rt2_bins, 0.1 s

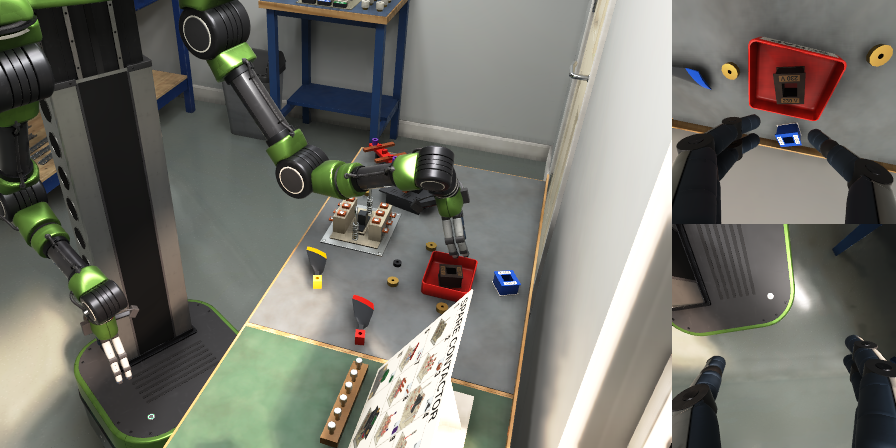R 175 -201 563, 4 -1 -100, 100 -5 4, 126, tips 0 -75 146, 12 74 147, -12 74 147. L 648 471 869, 31 15 -94, -59 80 -7, 52, tips 0 35 145, 12 -34 146, -12 -34 147. Base. Camera 1317 -493 1732, -61 54 -58, 65 76 2

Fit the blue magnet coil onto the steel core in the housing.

0 128 128 128 128 128 128 0 128 128 128 128 128 128 128 128 128 139 139 136 128 128 89 150 128 128 128 128 128 128 128 128 128 128 128 128
